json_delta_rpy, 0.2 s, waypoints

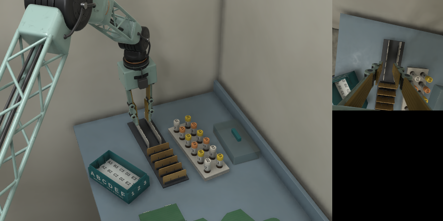R 721 -595 108, -1 -1 -100, 5 -100 1, 36. Base. Camera -511 -268 1165, 73 -25 -63, -35 -94 -3

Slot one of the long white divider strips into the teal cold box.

{"arm": {"position": {"x": 7.4, "y": 8.4, "z": -13.7}, "rotation": {"roll": 0.7, "pitch": -0.5, "yaw": 0.0}, "grip": 0.10}, "base": {"forward": -0.2, "left": 0.0, "turn_left": 0.0}}
